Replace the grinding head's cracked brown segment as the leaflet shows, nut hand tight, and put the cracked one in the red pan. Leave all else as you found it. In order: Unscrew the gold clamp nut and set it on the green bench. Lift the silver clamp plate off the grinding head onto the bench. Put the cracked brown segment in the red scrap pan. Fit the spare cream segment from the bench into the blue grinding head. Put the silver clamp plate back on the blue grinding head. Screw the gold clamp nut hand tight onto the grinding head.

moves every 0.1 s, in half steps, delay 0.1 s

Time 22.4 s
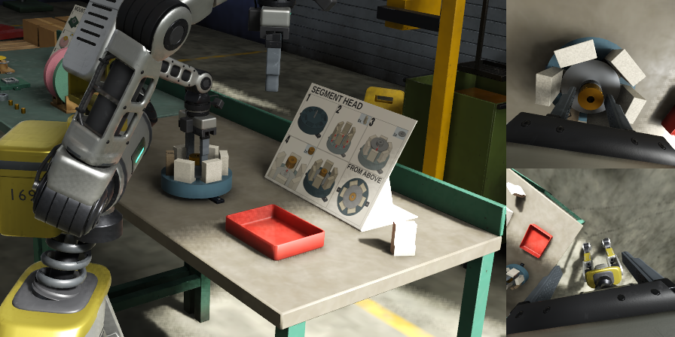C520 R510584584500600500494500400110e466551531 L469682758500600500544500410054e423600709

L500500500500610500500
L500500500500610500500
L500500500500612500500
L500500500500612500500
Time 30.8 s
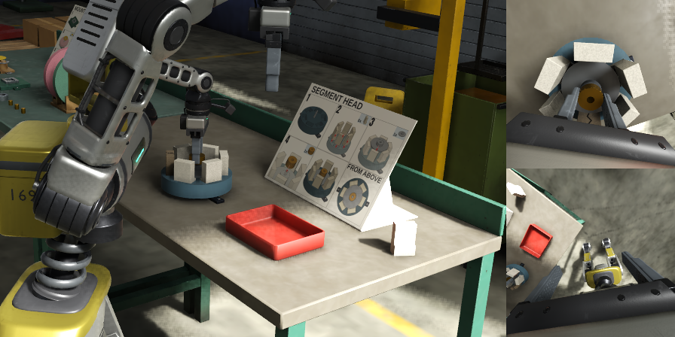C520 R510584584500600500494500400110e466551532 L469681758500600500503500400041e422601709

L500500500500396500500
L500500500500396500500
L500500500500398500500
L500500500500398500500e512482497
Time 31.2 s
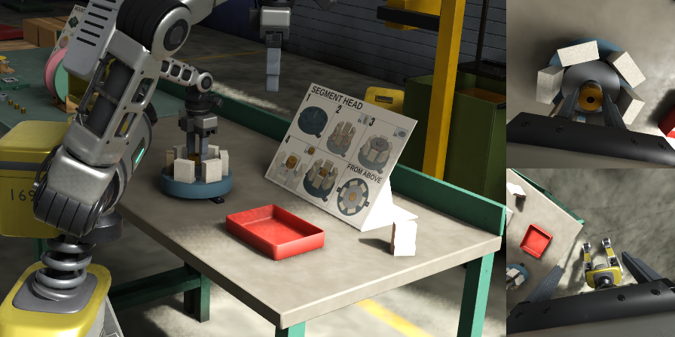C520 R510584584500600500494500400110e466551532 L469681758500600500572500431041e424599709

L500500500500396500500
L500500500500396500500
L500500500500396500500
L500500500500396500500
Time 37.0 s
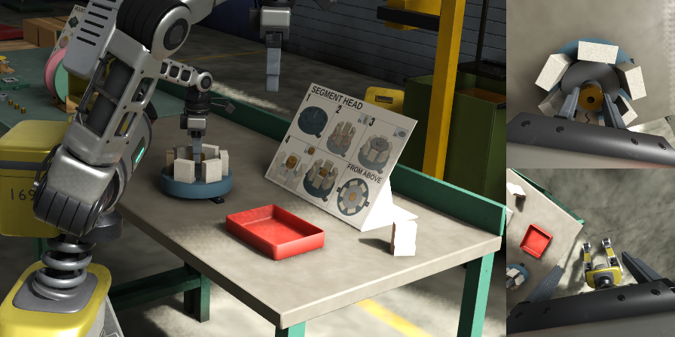C520 R510584584500600500494500400110e466551531 L469681758500600500510500401041e422601709

L500500500500394500500
L500500500500394500500
L500500500500392500500
L500500500500392500500e514482497
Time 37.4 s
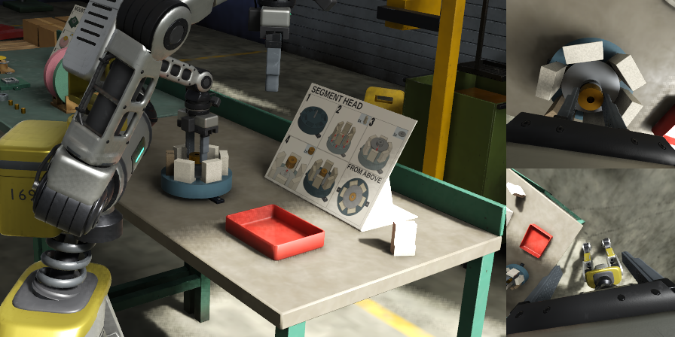C520 R510584584500600500494500400110e466551531 L469681758500600500584500446041e424598709

L500500500500394500500
L500500500500394500500
L500500500500392500500
L500498500500392500500
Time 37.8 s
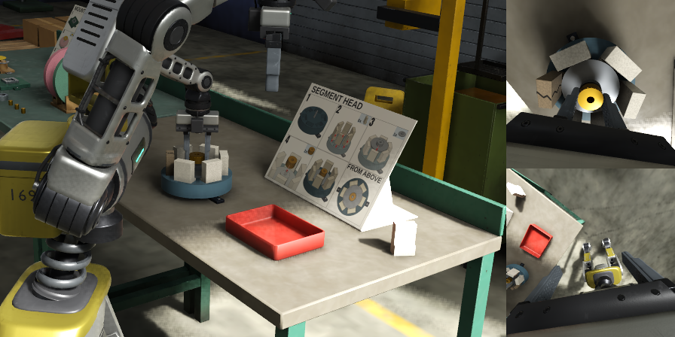C520 R510584584500600500494500400110e466551531 L469681758500600500599500513041e426596708

L500498500500394500500
L500498500500394500500
L500498500500392500500
L500498500500392500500
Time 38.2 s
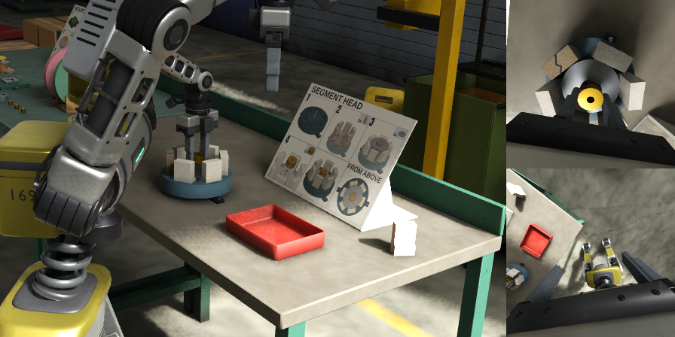C520 R510584584500600500494500400110e466551532 L469681758500600500560500580041e429593708

L500498500500394500500
L500498500500402500500e522482496
L500500500500438500500
L500500500500484500512
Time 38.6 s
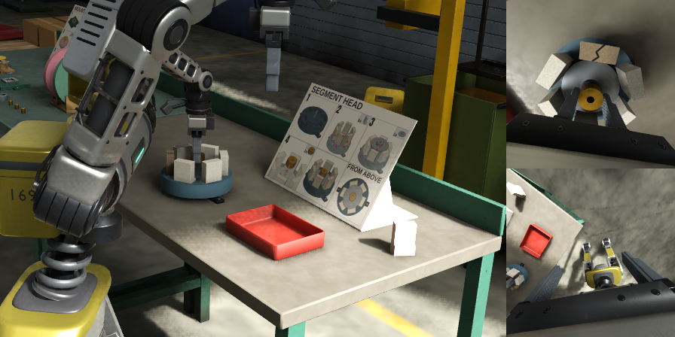C520 R510584584500600500494500400110e466551532 L469681758500600500489500599041e433589707

L500500500500540500500
L500500500500584500500
L500500500500604500500
L500500500500608500500
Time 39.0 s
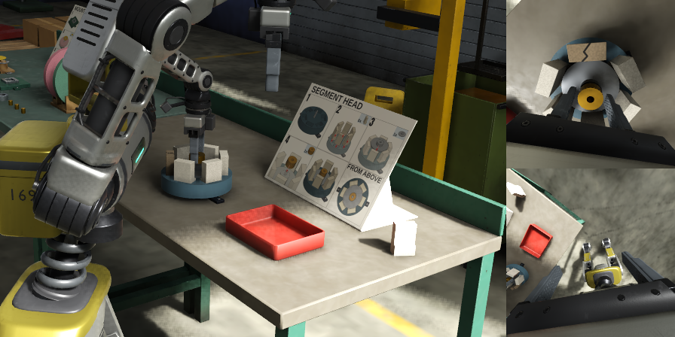C520 R510584584500600500494500400110e466551531 L469681758500600500538500593053e430591707

L500500500501608502500
L500500500501608502500
L499500498500608500500
L500500500500608500500
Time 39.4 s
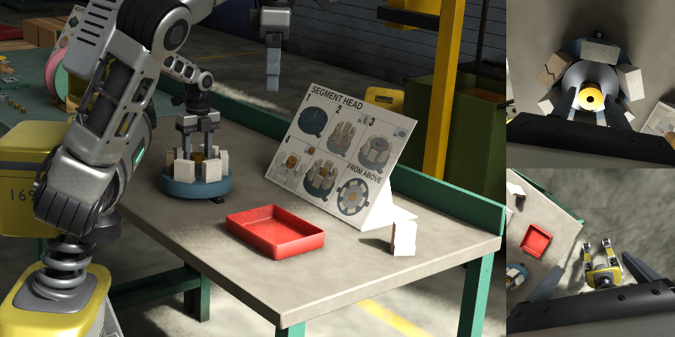C520 R510584584500600500494500400110e466551531 L469681758500600500589500546053e428594708

L500500500500608500500
L500502500498606501500
L500502500500606500500
L500500500500608500500
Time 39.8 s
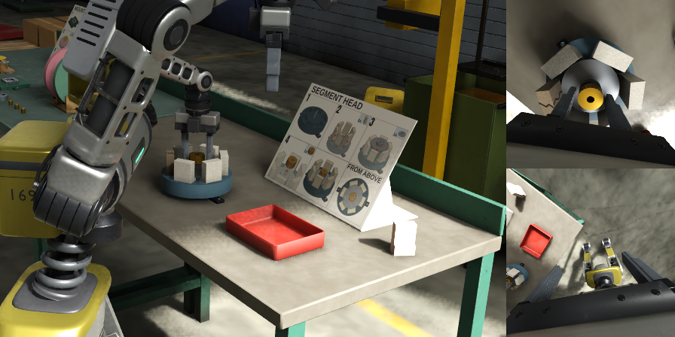C520 R510584584500600500494500400110e466551531 L469681758500600500595500468053e425597708

L500498500501608502500
L500500500501608502500
L500502500500608500500
L500500500500608500500
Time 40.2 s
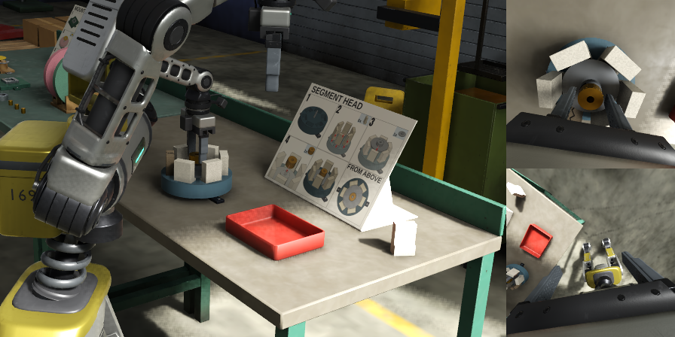C520 R510584584500600500494500400110e466551531 L469681758500600500543500409053e423600709

L500500500500606500500
L500500500500606500500
L500500500500608500500
L500500500501608502500
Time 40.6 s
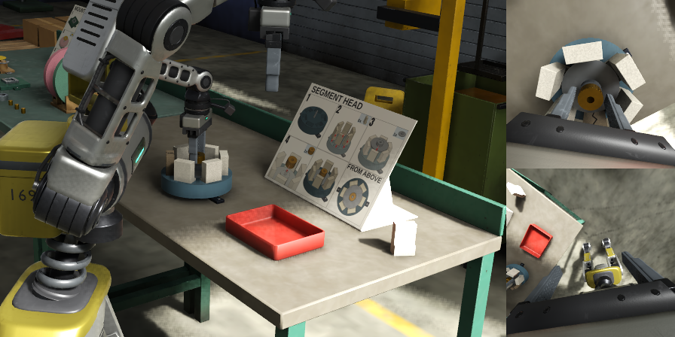C520 R510584584500600500494500400110e466551531 L469681758500600500465500406053e421602709

L500500500501608502500
L500500500500608500500
L500500500500608500500
L498500501500600500500
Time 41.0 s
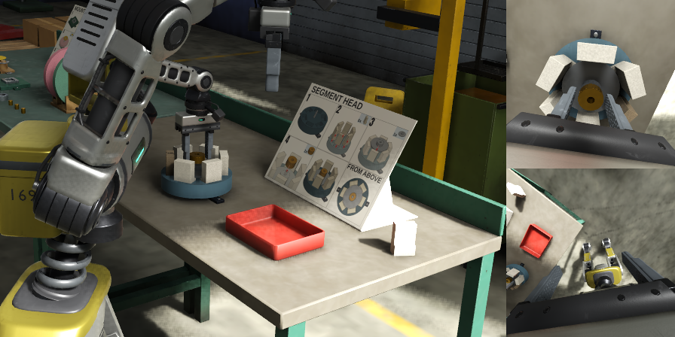C520 R510584584500600500494500400110e466551531 L469681758500600500404500470053e420605709

L500500500500562500500
L500500500500514500477
L500500500500458500500
L500498500500416500500
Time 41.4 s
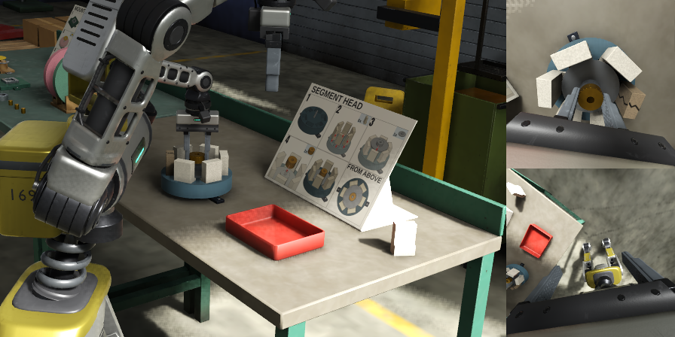C520 R510584584500600500494500400110e466551531 L469681758500600500400500492040e420605709

L500498500500396500500
L500498500500392500500
L500498500500392500500
L500498500500392500500
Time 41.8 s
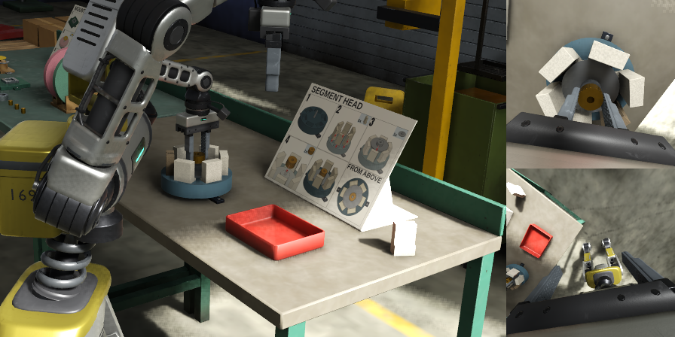C520 R510584584500600500494500400110e466551531 L469681758500600500434500425041e420604709

L500498500500392500500
L500496500500392500500
L500496500500392500500
L500496500500392500500
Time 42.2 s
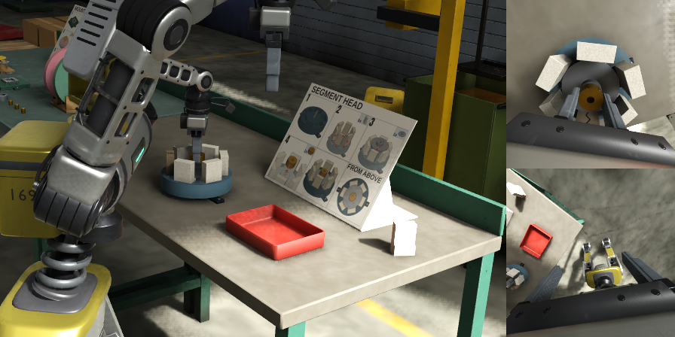C520 R510584584500600500494500400110e466551532 L469681758500600500518500402041e422601709

L500496500500392500500
L500496500502392499500
L500496500502392499500e512478497
L500496500500392500500
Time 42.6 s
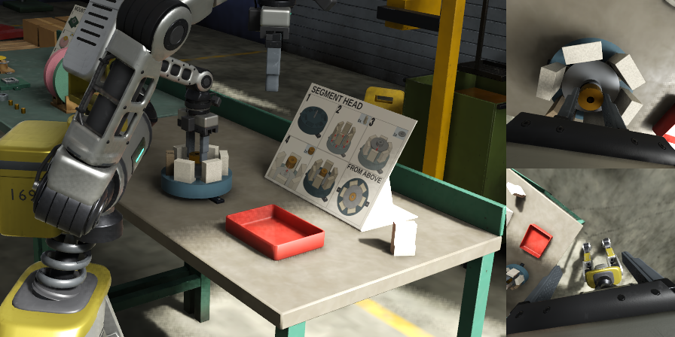C520 R510584584500600500494500400110e466551532 L469681758500600500577500437041e423599709

L500496500500392500500
L500494500502392499500
L500494500502392499500
L500494500500392500500
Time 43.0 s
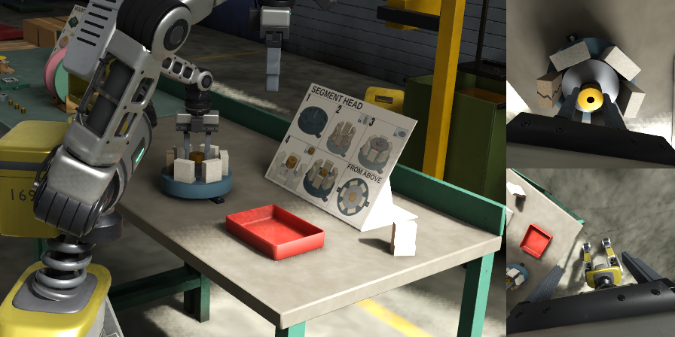C520 R510584584500600500494500400110e466551532 L469681758500600500599500512041e426596708

L500494500500392500500
L500494500502392499500
L500494500502392499500
L500492500500392500500
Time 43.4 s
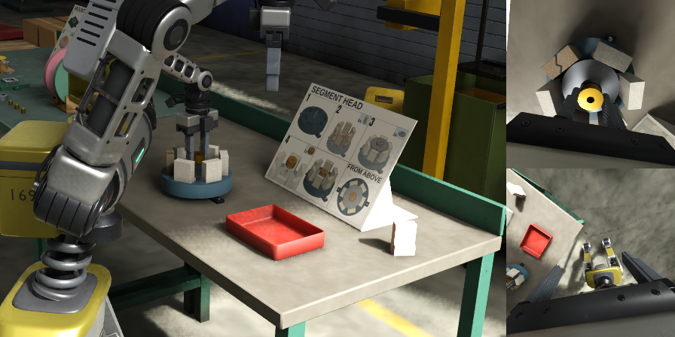C520 R510584584500600500494500400110e466551532 L469681758500600500560500580041e429593708

L500494500500392500500
L500500500500392500500
L499500498500392500500
L500498500500400500500e524482495
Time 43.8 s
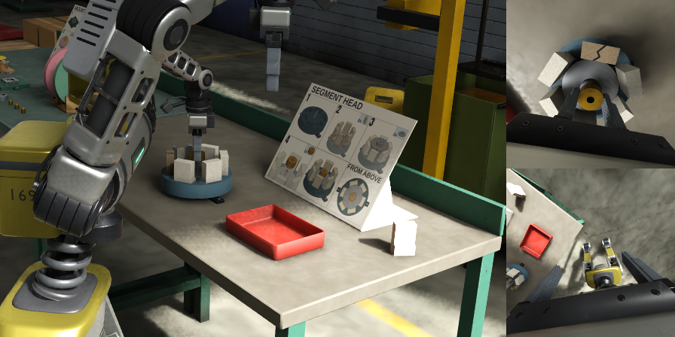C520 R510584584500600500494500400110e466551532 L469680758500600500484500599041e432589707

L500498500500438500500
L500498500500478500500
hold
hold
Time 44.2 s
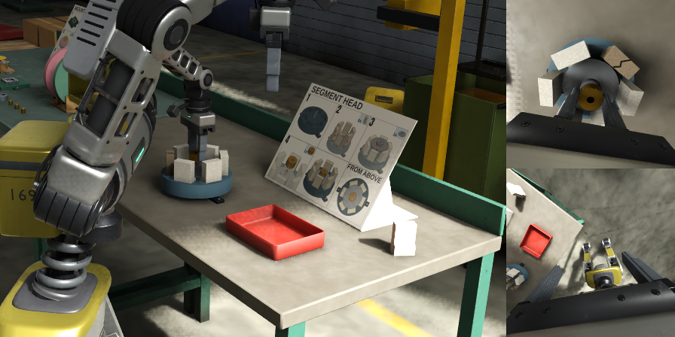C520 R510584584500600500494500400110e466551531 L469680758500600500448500586041e435587706

L500492500
L501482497
L499462485500512500500
L499448465500528500500
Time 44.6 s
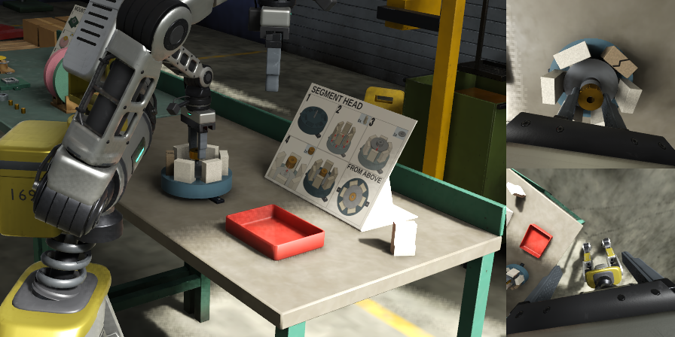C520 R510584584500600500494500400110e466551531 L469677757500600500449500586041e435586706

L500458431500558500500
L500484400500584500500
L500500385500596500500
L501506382498598501500
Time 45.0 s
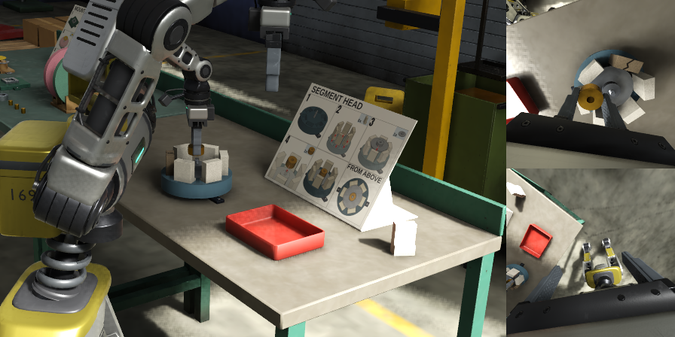C520 R510584584500600500494500400110e466551532 L469671741500600501496499600041e428577699

L501510384498600501500
L501518388498596501500
L498542410498576501500
L499566438498552501500
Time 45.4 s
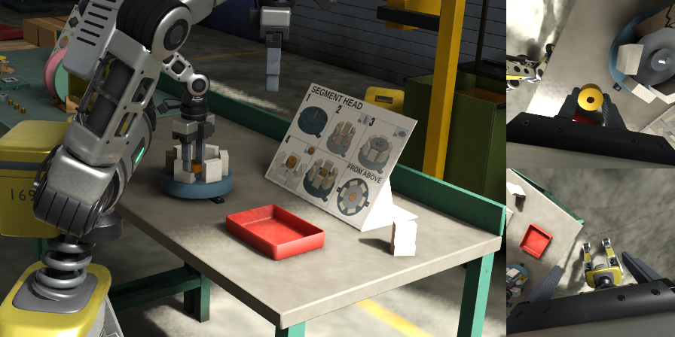C520 R510584584500600500494500400110e466551532 L469674716500600501563499578041e420572693

L500586467498528501500
L501590488
L501578497
L500562500
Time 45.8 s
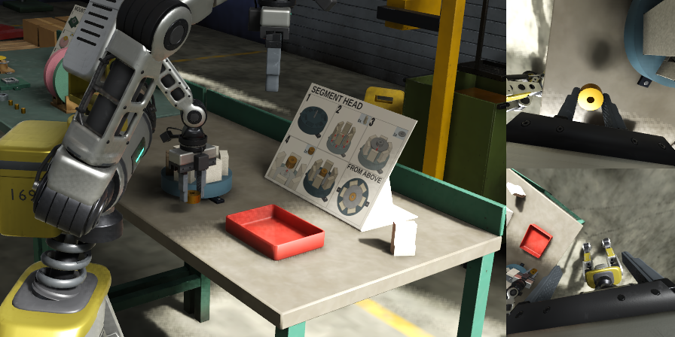C520 R510584584500600500494500400110e466551531 L469694710500600500575501566041e429580702

L498544501
L500530500
L499514498
hold
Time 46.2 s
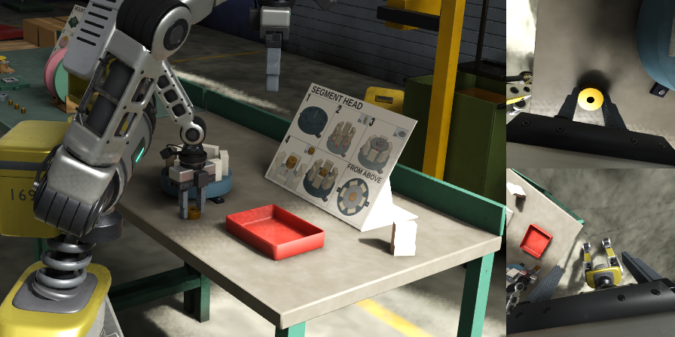C520 R510584584500600500494500400110e466551531 L469701710500600500575500566041e433584705

hold
hold
L500502500500502500522
hold
hold
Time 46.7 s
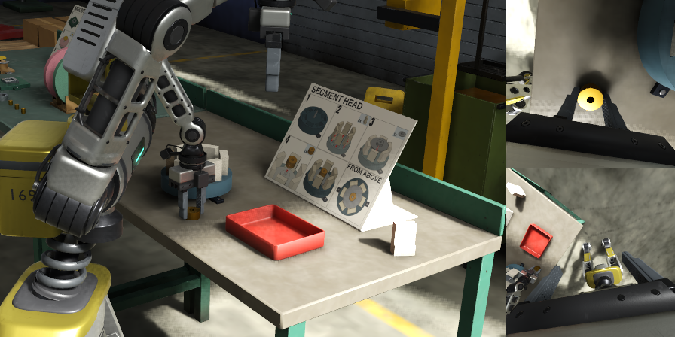C520 R510584584500600500494500400110e466551531 L469702710500600500576500566055e433584705

hold
L500498500
L500484500
L500466500
L500436500
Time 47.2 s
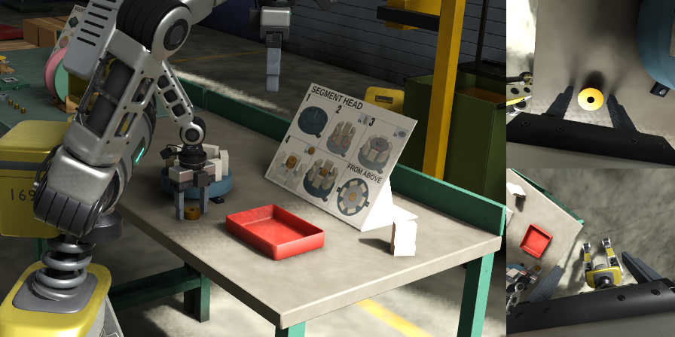C520 R510584584500600500494500400110e466551531 L469700710500600500576500565063e432583704

L501412502
L501400511
L501404524500502500500
L500426560500508500500
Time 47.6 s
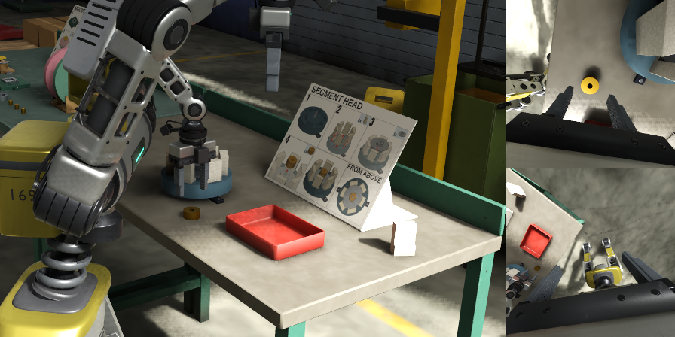C520 R510584584500600500494500400110e466551532 L469681712500600500576500565063e420573694

L500452591500512500500
L500476611498512501500
L500490615498514501500
L501494617500514500500
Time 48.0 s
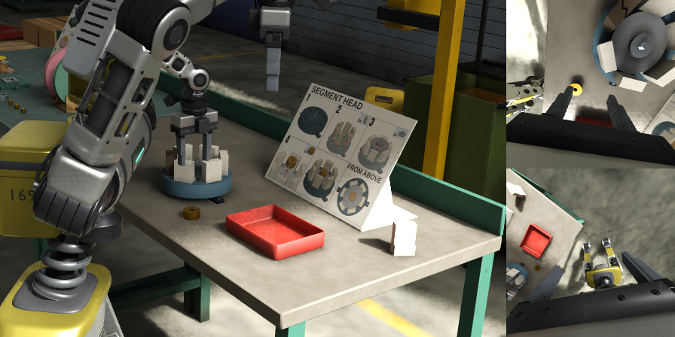C520 R510584584500600500494500400110e466551531 L469671728500600500580500560063e418577696

L500498614502514499500
L499518598503512501500
L500540578503510501500
L499558545
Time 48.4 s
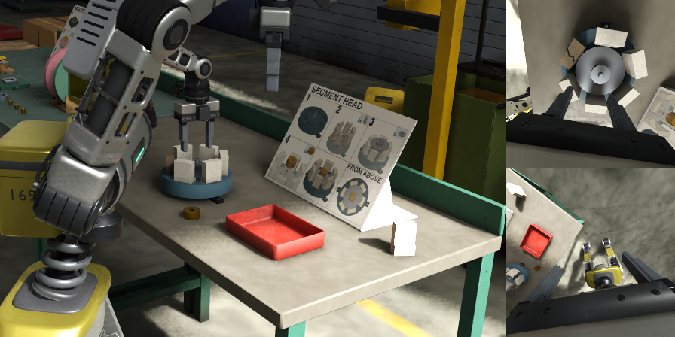C520 R510584584500600500494500400110e466551531 L469672752500600499586500551063e423588705

L500566518
L501554502
L500536500
L500518500
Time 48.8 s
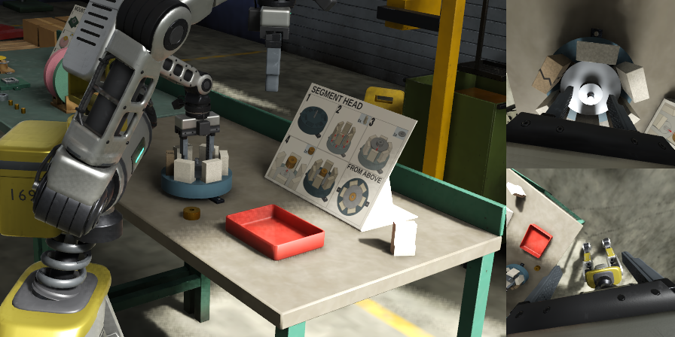C520 R510584584500600500494500400110e466551531 L469685758500600500587500549063e428597709

L500506500500500500500
hold
hold
L500500500500500500468
hold
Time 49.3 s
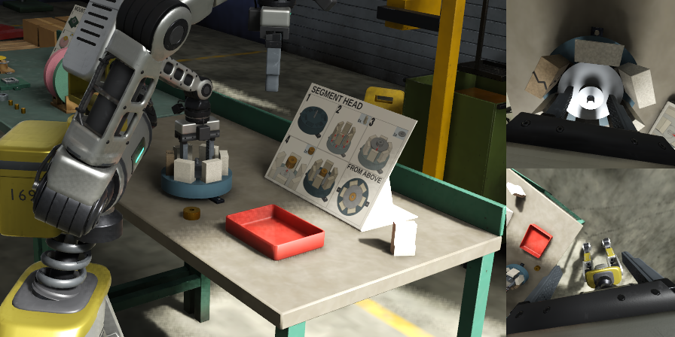C520 R510584584500600500494500400110e466551531 L469686758500600500587500549062e428597709

hold
hold
L500492500
L500476500
L500448500
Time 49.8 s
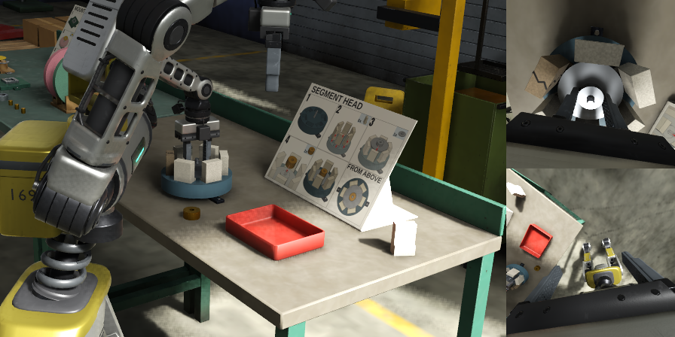C520 R510584584500600500494500400110e466551531 L469686758500600500587500549044e428597709

L500420500
L484412503500502500500
L457428508500506500500
L426454513500508500500
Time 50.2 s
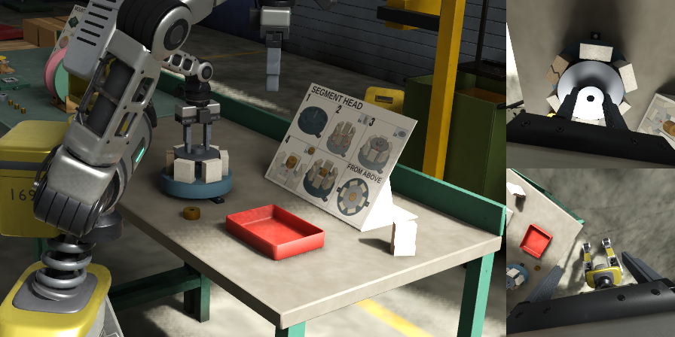C520 R510584584500600500494500400110e466551532 L468673758500600500587500549044e425592707

L401480517500512500500
L385496520500514500500
L381500520500514500500
L384504518500514500500
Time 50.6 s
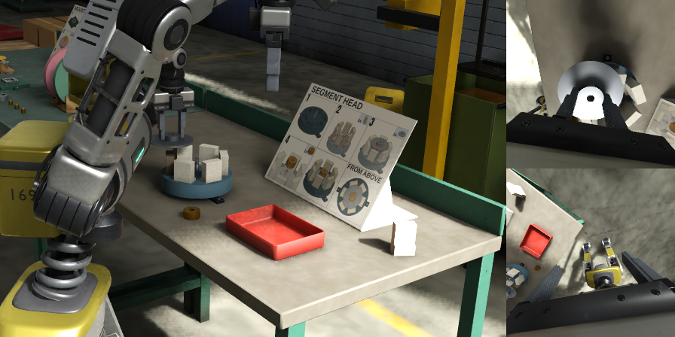C520 R510584584500600500494500400110e466551531 L448668762500600500591500541044e414589702

L386508517501514502500
L409530515501512502500
L447560510e491534509
L482584504e503540516
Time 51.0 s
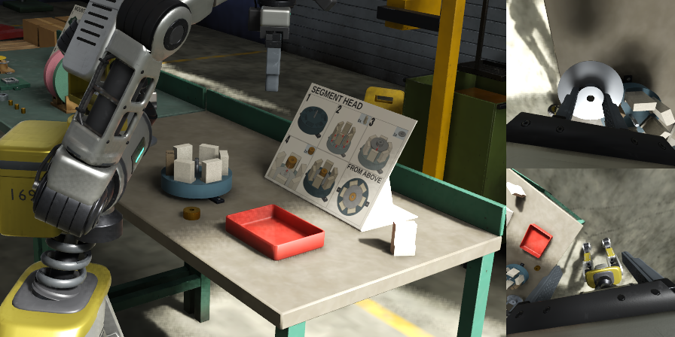C520 R510584584500600500494500400110e466551531 L425672766500600500595500532044e405594700

L496590502e510544520
L501584497e511542519
L501570497e510538515
L502550499e511528513
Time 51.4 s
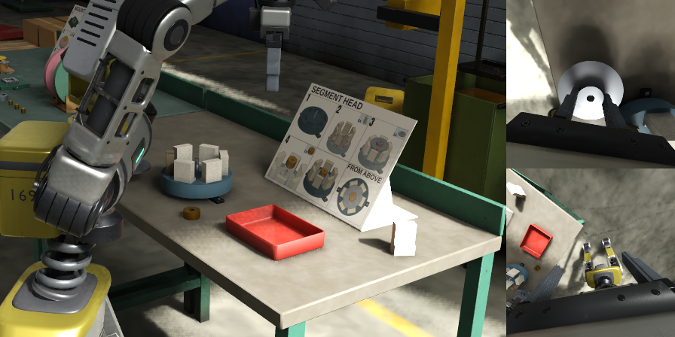C520 R510584584500600500494500400110e466551532 L422691766500600500595500531044e407604703

L502532499500502500500
L500516500
L500504500
hold
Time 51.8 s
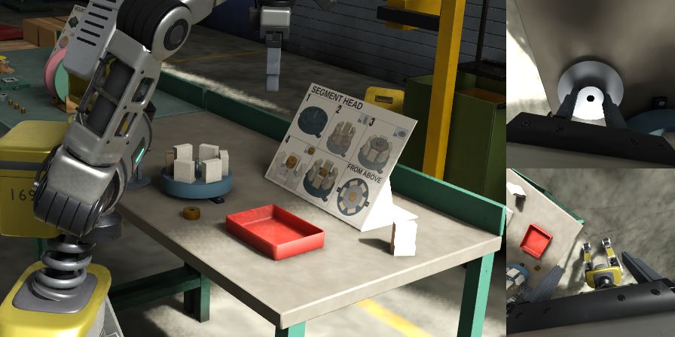C520 R510584584500600500494500400110e466551531 L423700766500600500595500530044e408609705

L499496498
hold
hold
L500500500500500500519
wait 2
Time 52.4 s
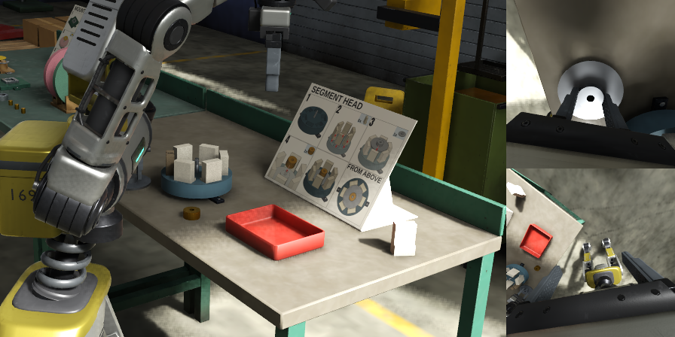C520 R510584584500600500494500400110e466551531 L422700766500600500595500530044e408609705

hold
hold
hold
hold
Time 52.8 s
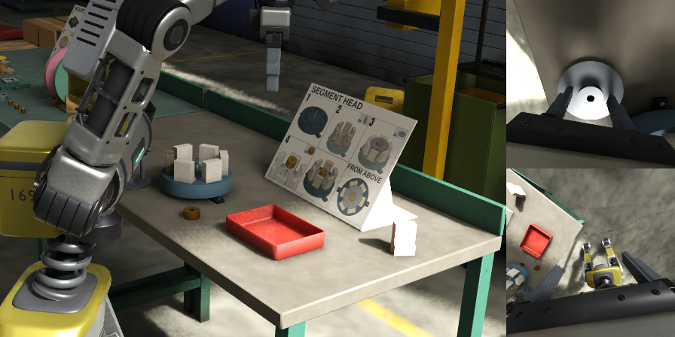C520 R510584584500600500494500400110e466551531 L422700766500600500595500530063e408609705

hold
L500490500
L500472500
L499444498
L501412497
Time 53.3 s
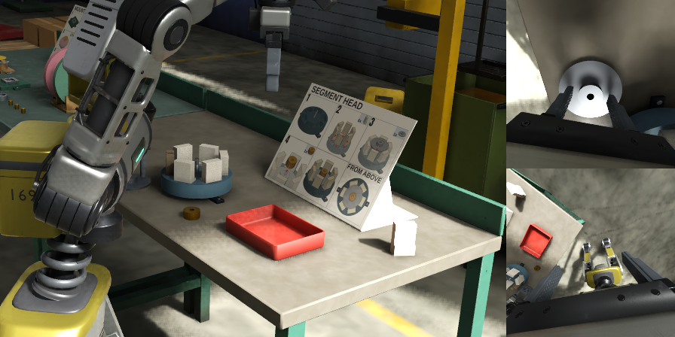C520 R510584584500600500494500400110e466551532 L422696766500600500595500530063e407605704

L513394496500502500500
L538396486500508500500
L570420475500514500484
L599452465500520500500
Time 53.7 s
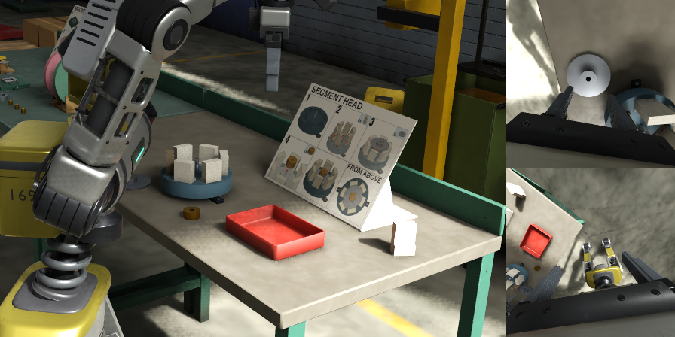C520 R510584584500600500494500400110e466551532 L426677765500600500596500528063e406596701

L610488462498522501500
L601516465497520499500
L570536475499514498500
L532548489
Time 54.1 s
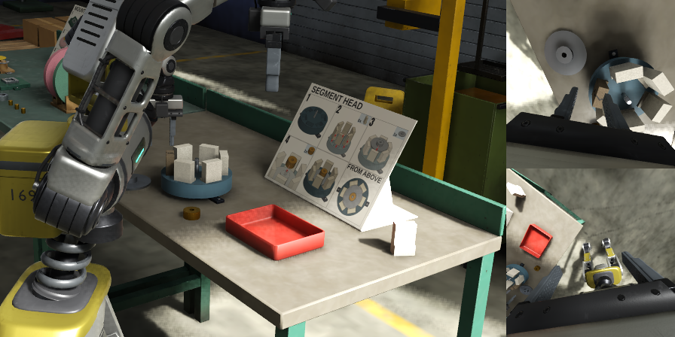C520 R510584584500600500494500400110e466551532 L447672757499600500599501513047e411591701

L507546497
L500536500
L498520501
L500508500
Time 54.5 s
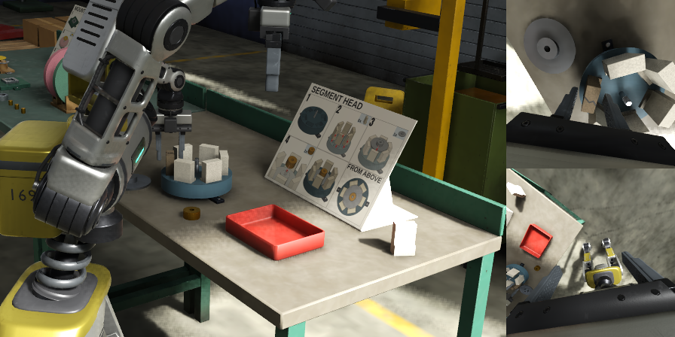C520 R510584584500600500494500400110e466551532 L451682756500600500599500511047e413594704

hold
hold
L500500500500500500464
hold
hold
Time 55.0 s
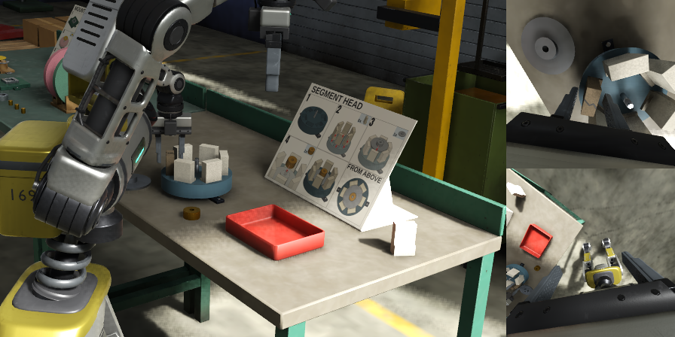C520 R510584584500600500494500400110e466551531 L451683756500600500599500511029e413594704

hold
hold
hold
L500488500e504490498
L500468500
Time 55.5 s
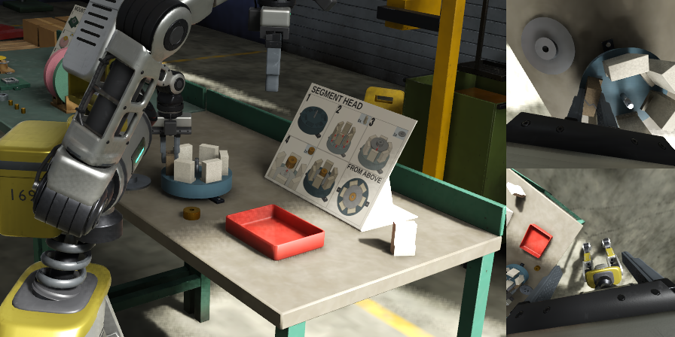C520 R510584584500600500494500400110e466551531 L451682756500600500599500511022e414594704

L500436500
L500402500
L513398485500508500500
L536422460500520500500
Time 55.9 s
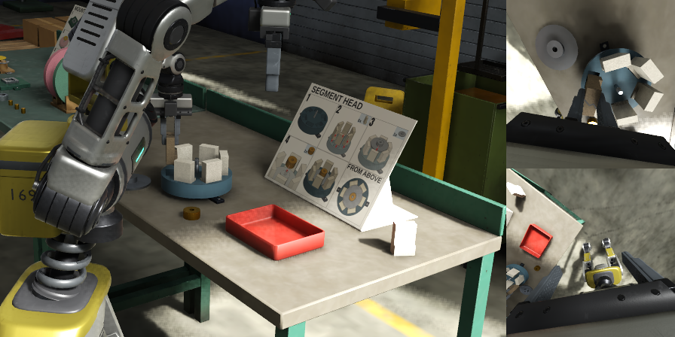C520 R510584584500600500494500400110e466551532 L452664755500600500600500509022e411587699

L560456435500532500500
L575482421500538500500
L580496412498542501500
L583500411497544499500
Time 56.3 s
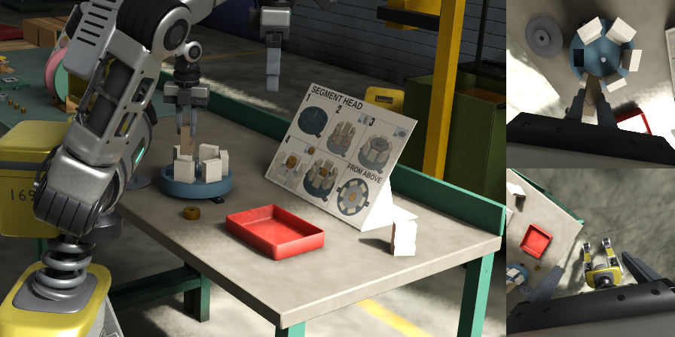C520 R510584584500600500494500400110e466551532 L465659741500600501599501486022e411583697

L583502411499544498500
L582504412500542500500
L580508412498542501500
L577514416497542499500
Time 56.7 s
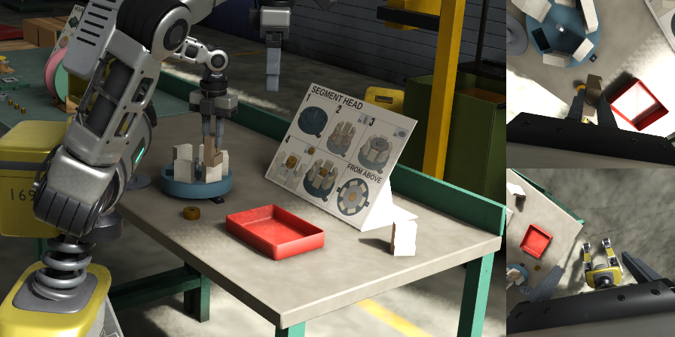C520 R510584584500600500494500400110e466551532 L482659721499600501589501455022e416583699

L576518419499540498500
L576518419499540498500
L575518417499540498500
L575518417500540500500
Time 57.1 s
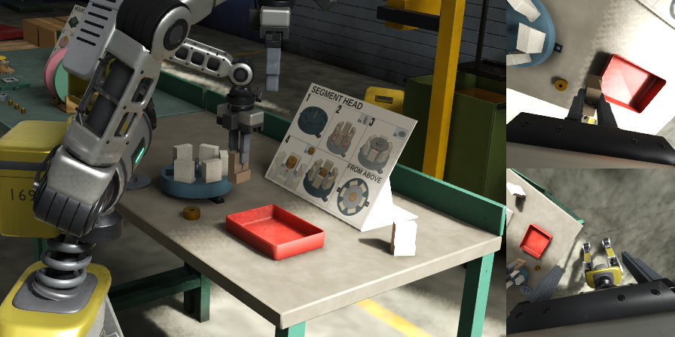C520 R510584584500600500494500400110e466551532 L499663704500600500571500429022e428588706

L568518425500536500500
L559516438500532500500
L552512446497528499500
L542510453497522499500
